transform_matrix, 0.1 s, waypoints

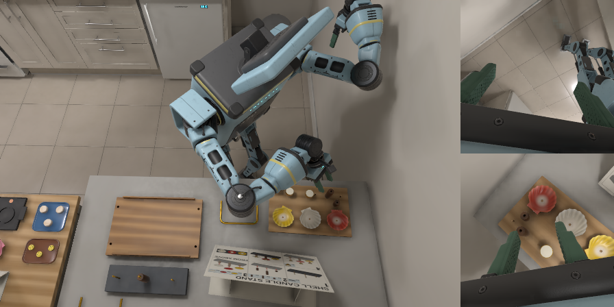R 495 -20 216, 56 6 -83, 11 -99 0, 50. L 130 477 374, -1 0 -100, 0 -100 0, 110. Base. Camera 591 -582 1378, -34 30 -89, 69 73 -2
right matrix: 0.820 0.112 0.562 0.495 0.095 -0.994 0.060 -0.020 0.565 0.005 -0.825 0.216; gripper: 0.050
left matrix: 1.000 -0.002 -0.013 0.130 -0.002 -1.000 -0.003 0.477 -0.013 0.003 -1.000 0.374; gripper: 0.110
base: 0.000 0.000 0.000

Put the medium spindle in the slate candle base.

right matrix: 0.817 0.063 0.573 0.513 0.049 -0.998 0.039 0.031 0.574 -0.003 -0.819 0.171; gripper: 0.053
left matrix: 1.000 0.000 0.000 0.130 0.000 -1.000 0.001 0.477 0.000 -0.001 -1.000 0.375
